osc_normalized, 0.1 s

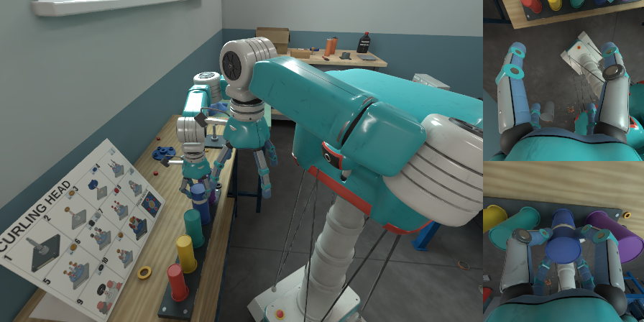R 441 -247 146, -1 -2 -100, -98 -22 1, 46, tips 0 -30 122, 29 0 122, 0 30 123, -30 0 122. L 418 -23 356, 0 0 -100, -1 -100 0, 126, tips 0 73 123, 73 0 123, 0 -73 123, -73 0 123. Base. Camera 643 312 663, -44 -69 -57, -85 53 2

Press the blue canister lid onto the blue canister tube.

[0.000, -0.003, -0.002, 0.000, 0.000, 0.000, 0.52, 0.000, 0.000, 0.000, 0.000, 0.000, 0.000, 0.000, 0.000, 0.000, 0.000, 0.000, 0.000, 0.000, 0.000, 0.000, 0.000, 0.000, 0.000, -1.00, 0.000, 0.000, 0.000, 0.000, 0.000, 0.000, 0.000, 0.000, 0.000, 0.000, 0.000, 0.000, 0.000, 0.000, 0.000]
